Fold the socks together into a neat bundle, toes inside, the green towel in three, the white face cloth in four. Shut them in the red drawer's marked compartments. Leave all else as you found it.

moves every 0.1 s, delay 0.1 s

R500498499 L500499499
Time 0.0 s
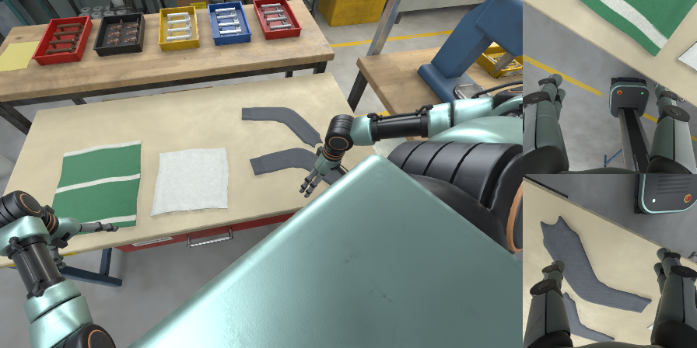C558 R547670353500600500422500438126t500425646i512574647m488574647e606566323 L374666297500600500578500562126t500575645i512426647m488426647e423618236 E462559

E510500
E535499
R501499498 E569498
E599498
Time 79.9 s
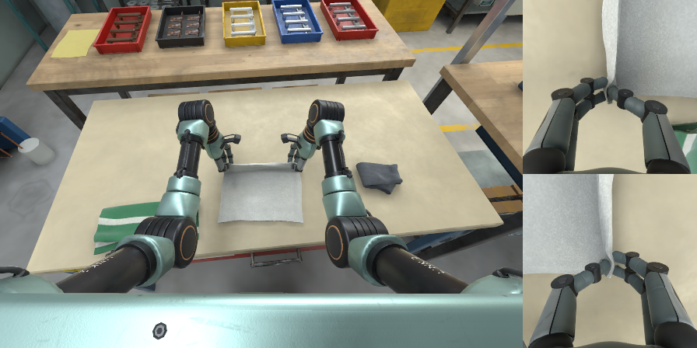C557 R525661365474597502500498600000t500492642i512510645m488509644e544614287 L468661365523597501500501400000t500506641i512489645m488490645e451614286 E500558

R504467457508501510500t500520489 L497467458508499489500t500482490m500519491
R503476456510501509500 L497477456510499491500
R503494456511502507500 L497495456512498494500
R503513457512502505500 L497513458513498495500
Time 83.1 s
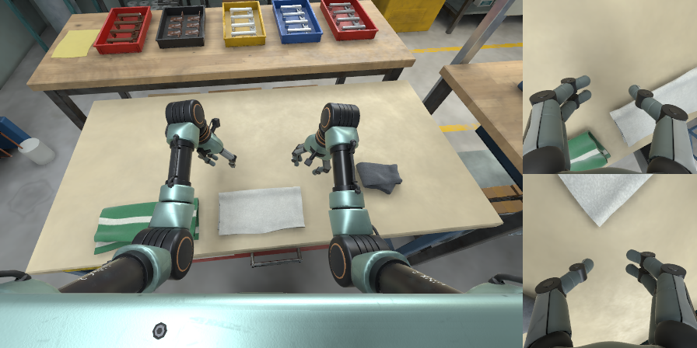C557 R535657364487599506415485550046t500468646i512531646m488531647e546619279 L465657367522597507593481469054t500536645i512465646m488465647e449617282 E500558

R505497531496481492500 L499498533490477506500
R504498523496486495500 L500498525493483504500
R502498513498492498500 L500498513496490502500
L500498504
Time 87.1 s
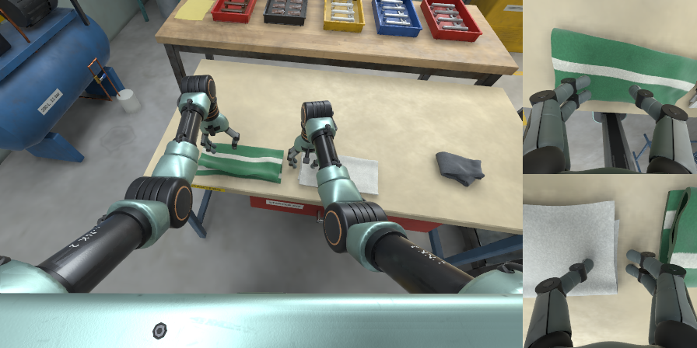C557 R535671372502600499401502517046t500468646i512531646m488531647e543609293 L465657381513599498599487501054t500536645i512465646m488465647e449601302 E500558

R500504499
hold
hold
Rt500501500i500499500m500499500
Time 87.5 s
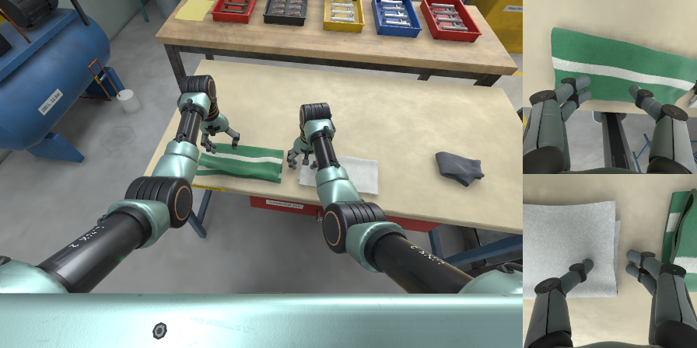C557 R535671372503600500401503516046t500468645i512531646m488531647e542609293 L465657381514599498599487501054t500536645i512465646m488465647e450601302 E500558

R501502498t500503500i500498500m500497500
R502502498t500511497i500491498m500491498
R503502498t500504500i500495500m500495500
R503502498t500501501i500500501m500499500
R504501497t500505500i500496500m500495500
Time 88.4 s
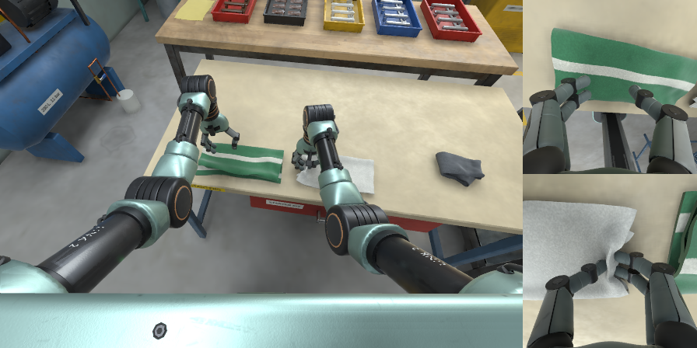C557 R537672371503600499401503516004t500491639i512513642m488512643e544610292 L465657381513599498599487501054t500536645i512465646m488465647e449601302 E500558

R504500498i500486496m500485495
R505501498t500514494
R506502498t500515493i500485495m500483494
R506502498t500516492i500484494m500483493
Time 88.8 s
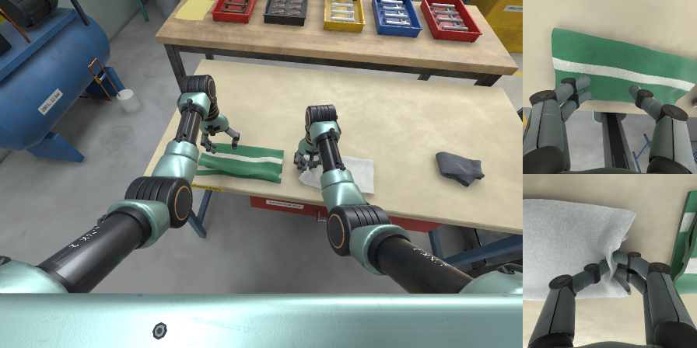C557 R539672371502600500401502516003t500492640i512511644m488512644e545610292 L465657381514599498599486501054t500536645i512465646m488465647e450601302 E500558

R506503498m500482493
R506503497t500517491i500483493m500482492
hold
hold
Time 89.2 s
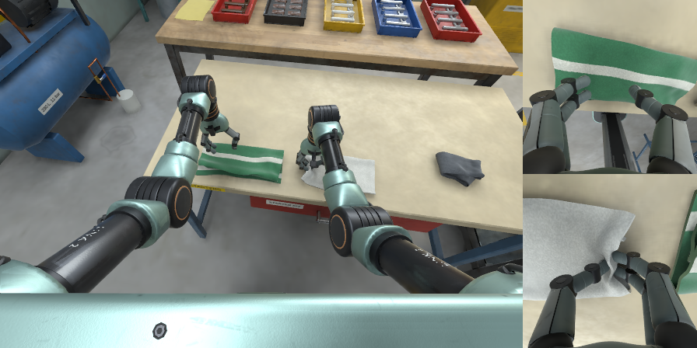C557 R540672371502600500401502516002t500492640i512511644m488511645e546611292 L465657381514599498599486501054t500536645i512465646m488465647e450601302 E500558

R503501498t500517491m500482492
R508491497
R515479496500500501500
R523469495501500503500t500518491i500483493
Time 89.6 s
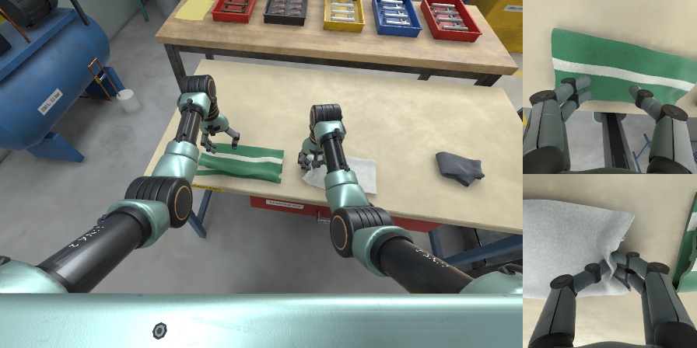C557 R542670371502600499401502516000t500492641i512510644m488510645e546611291 L465657381514599498599486501054t500536645i512465646m488465647e450601302 E500558

R529465493501501506500
R534462493501501509500i500483492m500482491
R539461492501500511500t500519490i500482492m500481491
R542465492502500512500
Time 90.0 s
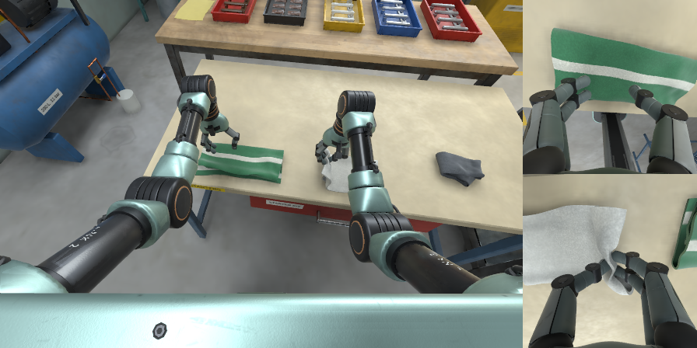C557 R554656369493600501402493517000t500493641i512510645m488510645e556614289 L465657381514599498599486501054t500536645i512465646m488465647e449601302 E500558

R545473491502500514500
R544493492502500515500i500481491m500480490
R542512492502500516500t500519489
R538526492502500516500
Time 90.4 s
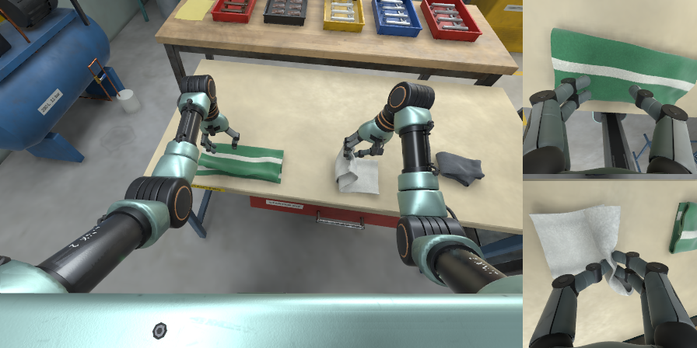C557 R571649366474596504405473516000t500493641i512511645m488510646e578612287 L465657381513599498599487501054t500536645i512465646m488465647e449601302 E500558

R536529493503500515500
R534529493503500515500
R532527493503500514500t500518490m500480490
R528523494502500511500t500510495i500488494m500488494
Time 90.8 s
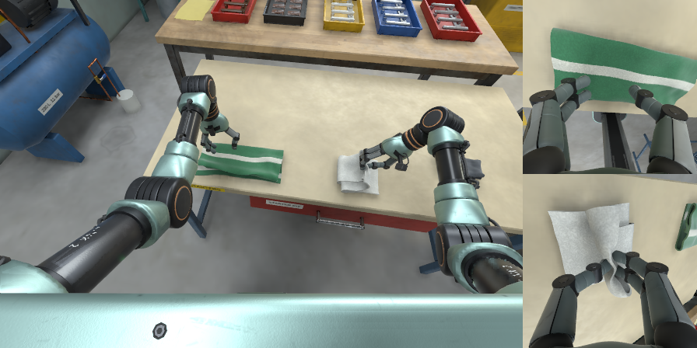C557 R586661363453588507413453515000t500494641i512511645m488510646e593608281 L464657381513599498599487501054t500536645i512465646m488465647e449601302 E500558

R521517495502500508500t500495502i500501499m500502499
R512508497t500483504i500511501m500512501
R506502497t500481504i500512501m500513500
R503498498500500500500t500484503i500511501m500511501
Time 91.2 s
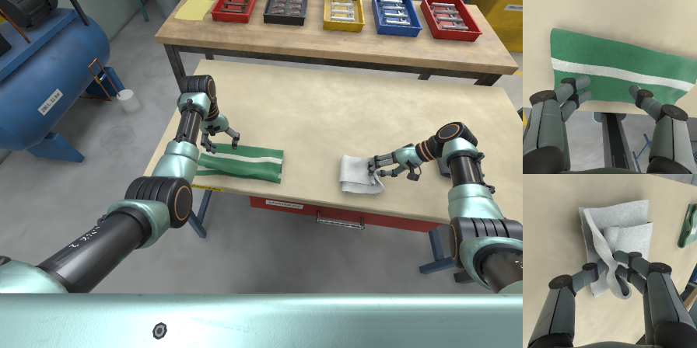C557 R594667362445583509418444514016t500484644i512516646m488516646e597604283 L464657381513599498599487501054t500536645i512465646m488465647e449601302 E500558

R503498498t500494501i500505500m500505500
R504498498t500499500i500501500m500501500
R505498498t500502500
R511494497
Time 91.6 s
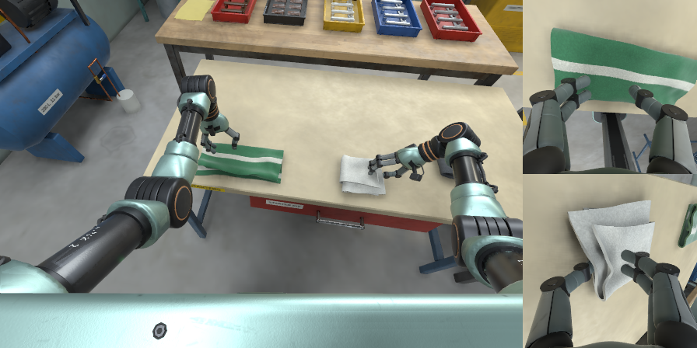C557 R595667362445583509418444514032t500475646i512524646m488523646e598604284 L464657381513599498599487501054t500536645i512465646m488465647e449601302 E500558

R517488495t500501500
R517478493500502499500
R511472493500504499500t500498500i500502500m500502500
R498478488500509497500
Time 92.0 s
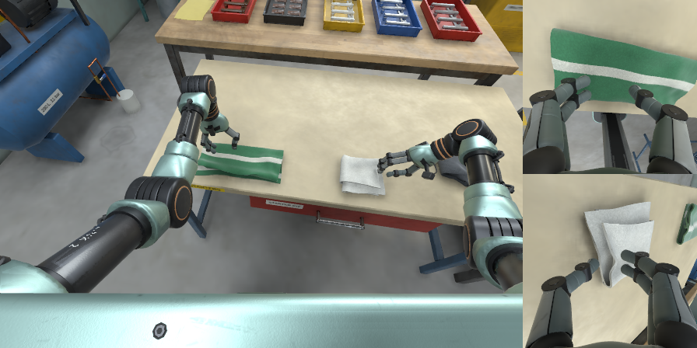C557 R602661360445583510418445515031t500476646i512523646m488523646e602602282 L464657381513599498599487501054t500536645i512465646m488465647e449601302 E500558

R486487484501514496500
R478494480501518496500
R474496478502522497500
R471498477503524498500
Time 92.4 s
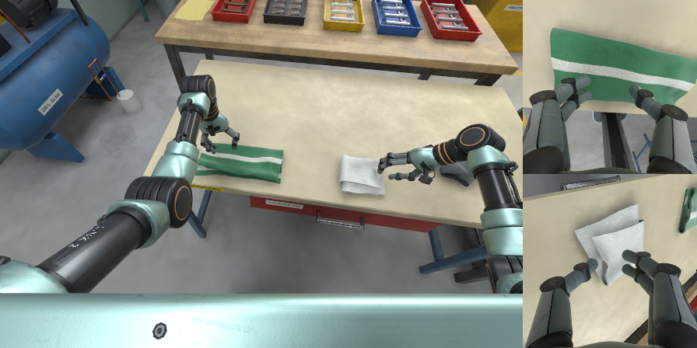C557 R597656354454586521420449532034t500474646i512525646m488525647e608605266 L464657381513599498599487501054t500536645i512465646m488465647e449601302 E500558

R470499475503525498500
R471498476504524499500
R470499476505524501500
R470499476506524502500
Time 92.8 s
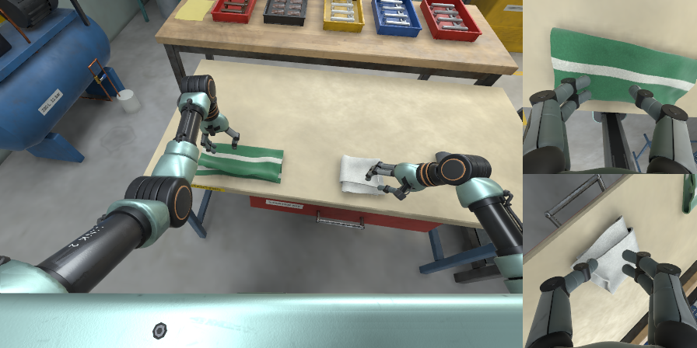C557 R585656345467586540434449555034t500474646i512525646m488525647e614605245 L464657381513599498599487501054t500536645i512465646m488465647e449600302 E500558

R471499476507524503500
R470499476508523504500
R470499475508523505500
R472499477509522506500
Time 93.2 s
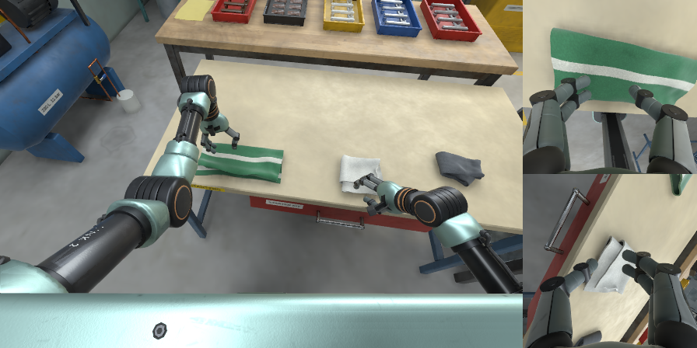C557 R574656336480580557457440568034t500474646i512525646m488525647e610607228 L464657381513599498599487501054t500536645i512465646m488465647e449600303 E500558

R472500477510522506500
R473500478510521506500
R474499479510519507500
R478499482509515506500
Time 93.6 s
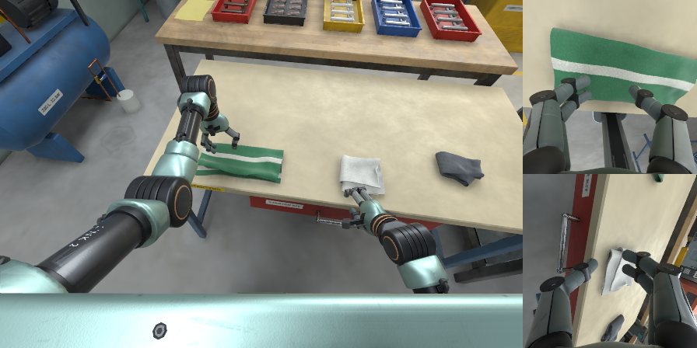C557 R563656328492570571485428568034t500474646i512525646m488525647e585616209 L464657381513599498599487501054t500536645i512465646m488465647e449600303 E500558

R483500485508512505500
R489500490506508504500
R495500494
hold
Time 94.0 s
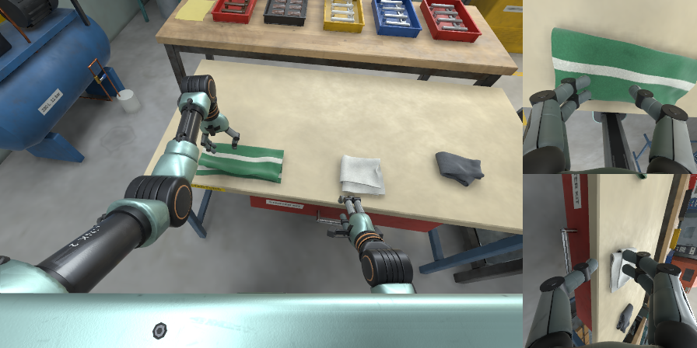C557 R557656323500562579500421562034t500474646i512525646m488525647e560615198 L465657381514599498599486501054t500536645i512465646m488465647e450600303 E500558

R500499499500500500500
hold
hold
hold
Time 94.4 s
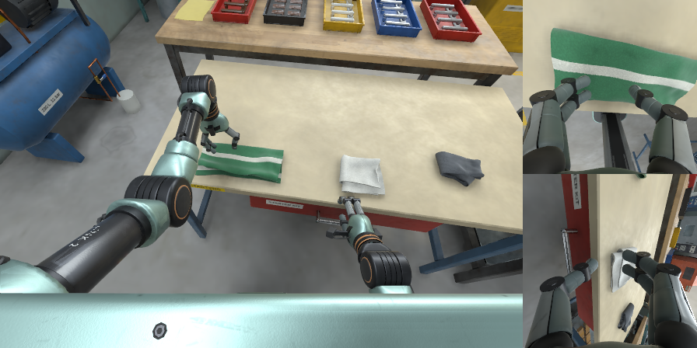C557 R557656322500562579500421562034t500474646i512525646m488525647e558614197 L465657381513599498599487501054t500536645i512465646m488465647e449600303 E500558

hold
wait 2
R499499499 B498500499
B490502495
B477505489
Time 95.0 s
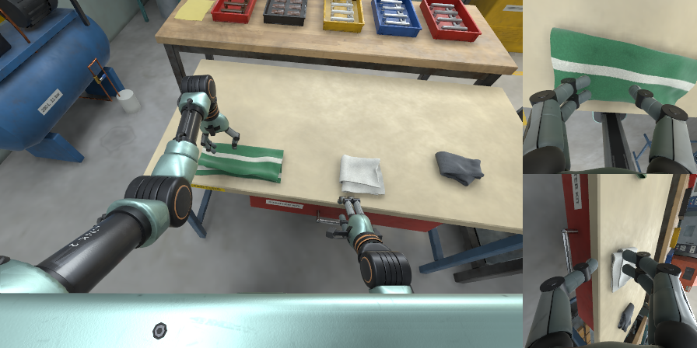C557 R557656322500562579500421562034t500474646i512525646m488525647e558614197 L465657381513599498599487501054t500536645i512465646m488465647e449600303 E500558

B462508482
B450509477
B442511473
B439512471
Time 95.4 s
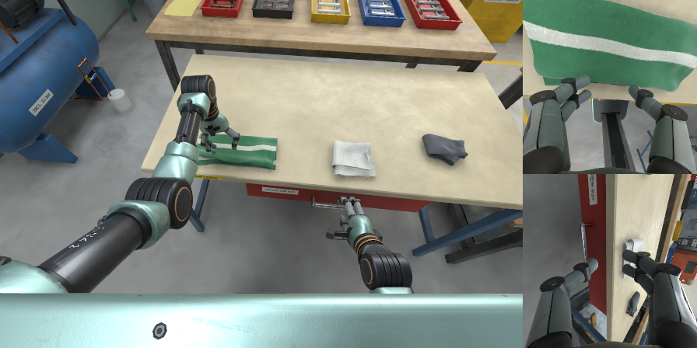C557 R557656321500562579500421562034t500474646i512525646m488525647e558614199 L465657380513599498599487501054t500536645i512465646m488465647e449601304 E500558

B441512472
B446511474
B457509479
B469506485
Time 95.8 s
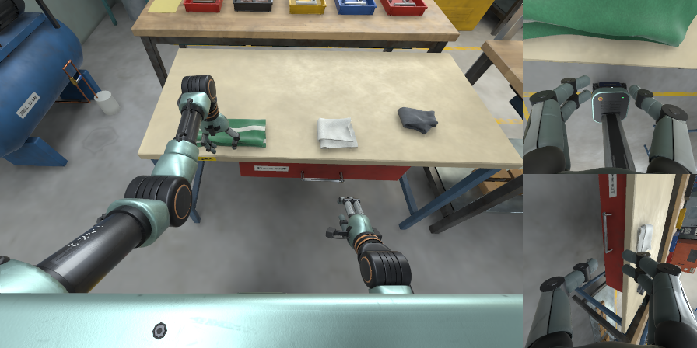C557 R557656323500562579500421562034t500474646i512525646m488525647e558614201 L465656382513599498599487501054t500536645i512465646m488465647e449600306 E500558

B485503493
hold
hold
hold
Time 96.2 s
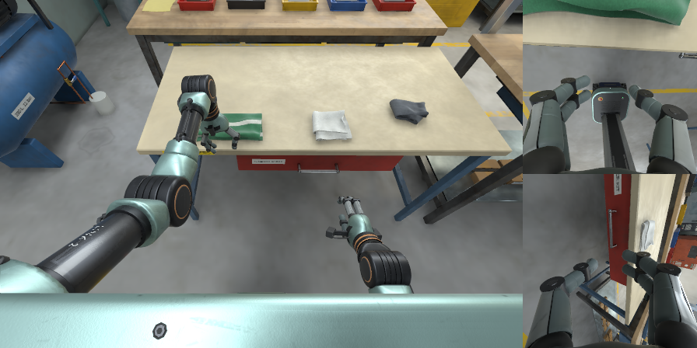C557 R557656323500562579500421562034t500474646i512525646m488525647e557614198 L465656382513599499599487501054t500536645i512465646m488465647e449600304 E500558

hold
hold
hold
hold
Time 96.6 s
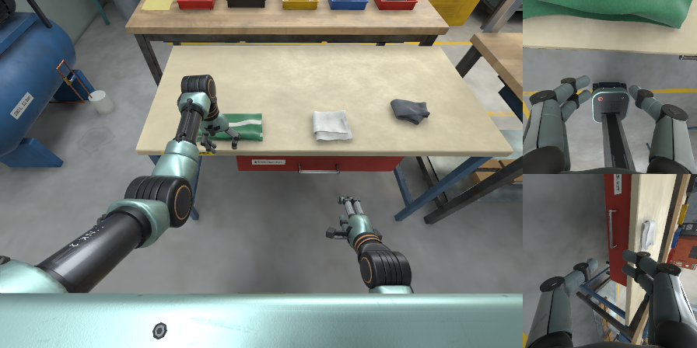C557 R557656322500562579500421562034t500474646i512525646m488525647e557614197 L465657381513599498599487501054t500536645i512465646m488465647e449600303 E500558

hold
hold
hold
R500507509
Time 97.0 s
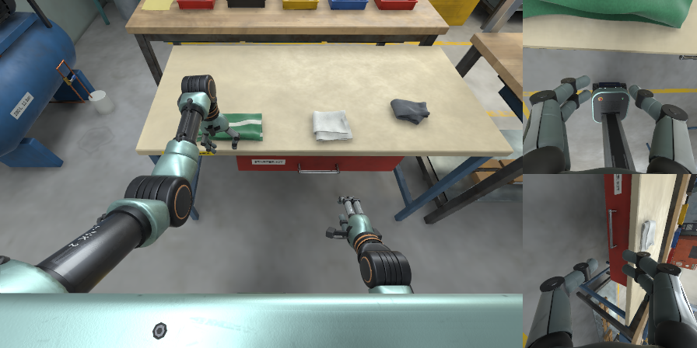C557 R557656322500562579500421562034t500474646i512525646m488525647e557614197 L465657381513599498599487501054t500536645i512465646m488465647e449600303 E500558

R500515520
R500524532
R500529538
R500532542
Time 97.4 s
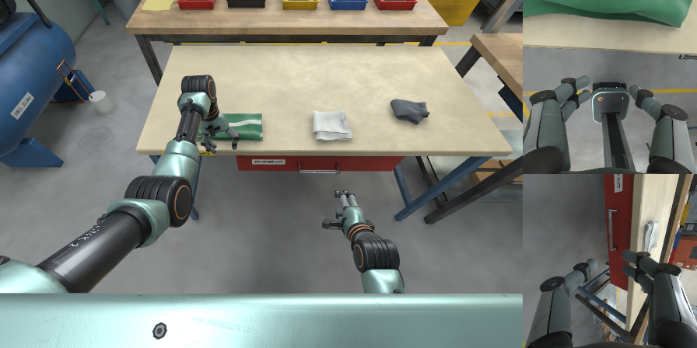C557 R557664332500562579500421562034t500474646i512525646m488525647e557619205 L465657381513599498599487501054t500536645i512465646m488465647e449600303 E500558

R499532542
R499532542
R500532543
R500532543
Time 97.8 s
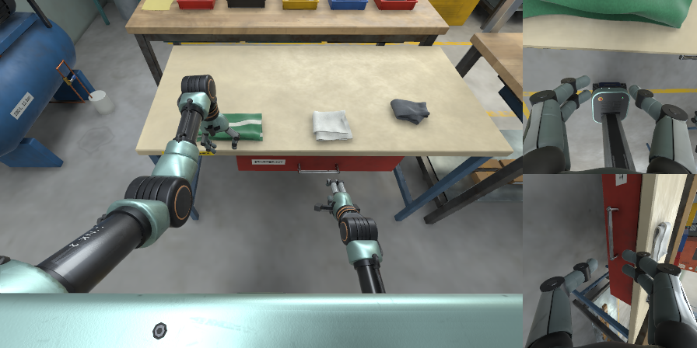C557 R557677350500562579500421562034t500474646i512525646m488525647e557626223 L465657381513599498599487501054t500536645i512465646m488465647e449600303 E500558

R500532542
R500531541
R500528538
R500524532500500499500
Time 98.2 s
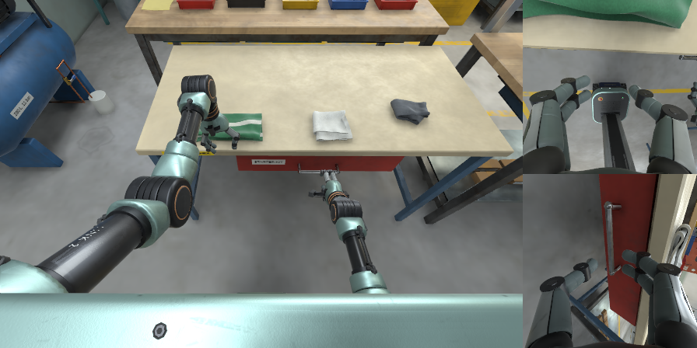C557 R557691368500561579500421561034t500474646i512525646m488525647e557629244 L465657381513599498599487501054t500536645i512465646m488465647e449600302 E500558

R500521527
R499519523
R499517522
R500516520
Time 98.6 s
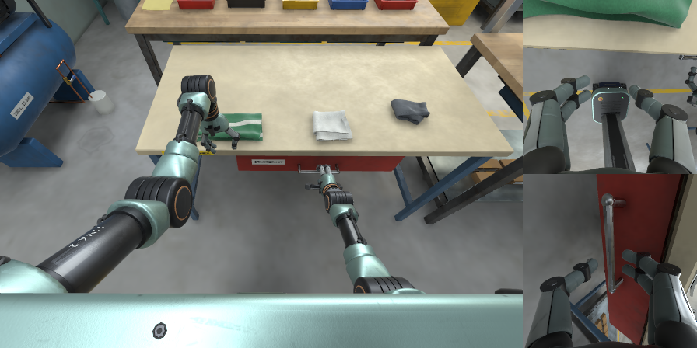C557 R557700379500561579500421561034t500474646i512525646m488525647e557627261 L465657381513599498599487501054t500536645i512465646m488465647e449601302 E500558

R500513518
R500507510
hold
hold
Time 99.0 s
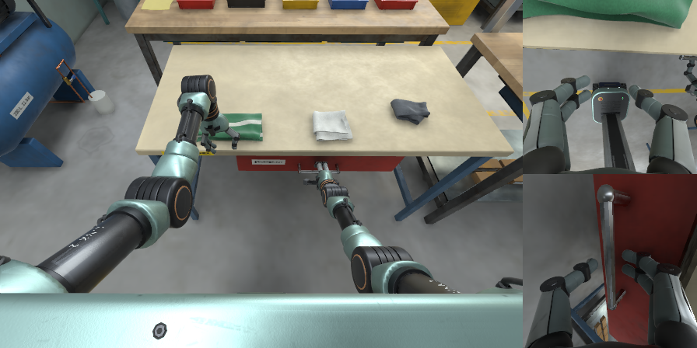C557 R557705386500561579500421561034t500474646i512525646m488525647e557622274 L465657381513599498599487501054t500536645i512465646m488465647e449601302 E500558

Rt500505500i500496500m500496500
R500499499i500495500m500495500
Rt500505500m500495500
Rt500505500i500495500m500495500
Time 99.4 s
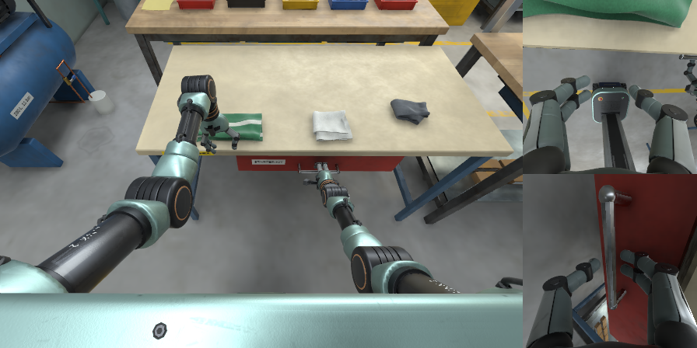C557 R556705386500562579500421562027t500478646i512522646m488522647e557622275 L465657381513599498599487501054t500536645i512465646m488465647e449601302 E500558

Rt500505500i500495500m500495500
Rt500505500i500495500m500495500
Rt500505500i500495500m500495500
Rt500505500i500495500m500495500
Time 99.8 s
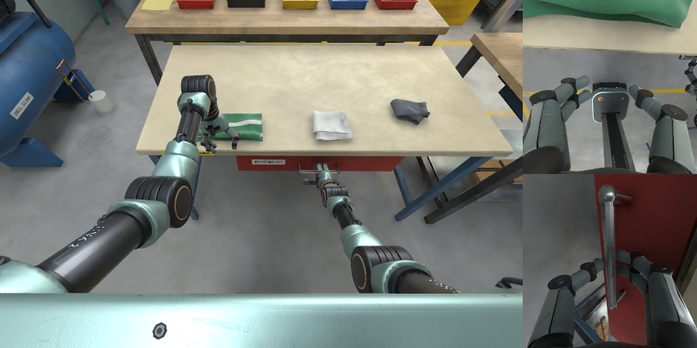C557 R556705386500562579500421562016t500484646i512516647m488516647e557622275 L465657381513599498599487501054t500536645i512465646m488465647e449601302 E500558

Rt500505500i500495500m500495500
Rt500505500i500495500m500495500
Rt500501500i500499500m500499500
Rt500511495i500492497m500492497
Rt500521488i500484492m500484492
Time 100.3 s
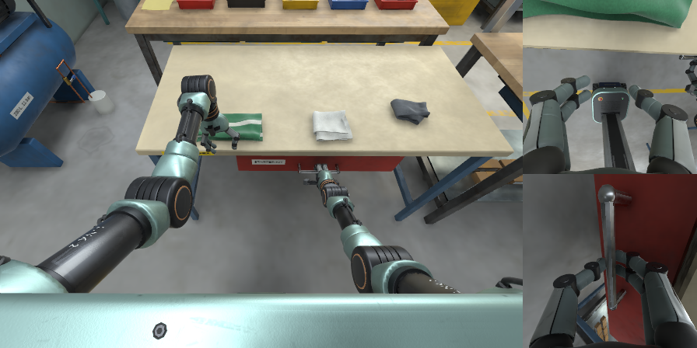C557 R557705386500562579500421562007t500488646i512512647m488512647e557622275 L465657381513599498599487501054t500536645i512465646m488465647e449601302 E500558

Rt500528483i500478489m500478489
Rt500526484
Ri500480490m500480490
Rt500521487i500485492m500485492
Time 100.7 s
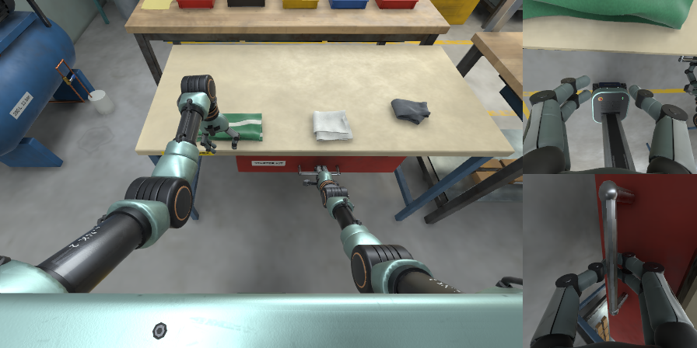C558 R556707384500562578500422562000t500496642i512504643m488504644e557621275 L464657380513599498599487501054t500536645i512465646m488465647e449601301 E500558

Ri500486493m500486493
hold
R499492499
R499492489
R499492477
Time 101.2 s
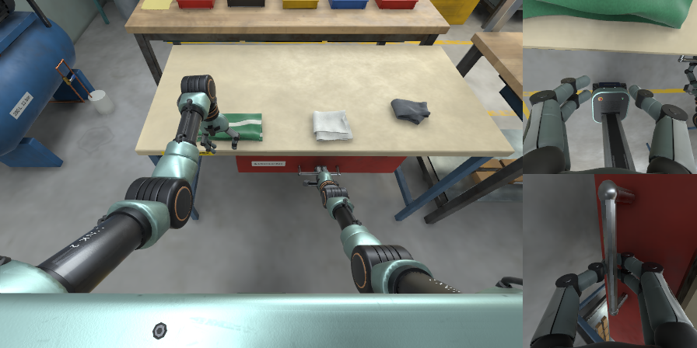C557 R556707384500562578500422562000t500496642i512504644m488504644e557622274 L464657380513599498599487501054t500536645i512465646m488465647e449601301 E500558

R499492465500500500500
R500492459
R500492452499500500500
R500492447498500500500
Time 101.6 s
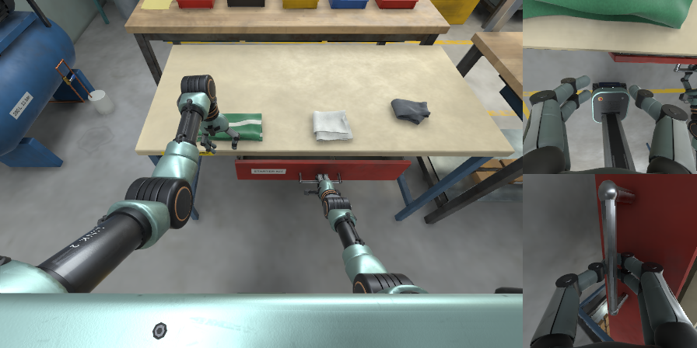C557 R556707373500563578500422563000t500496643i512504644m488504644e556627259 L464657380513599498599487501054t500536645i512465646m488465647e449601301 E500558

R499493443498500500500
R499493442498500500500
R500493443498500500500
R500493442498500500500
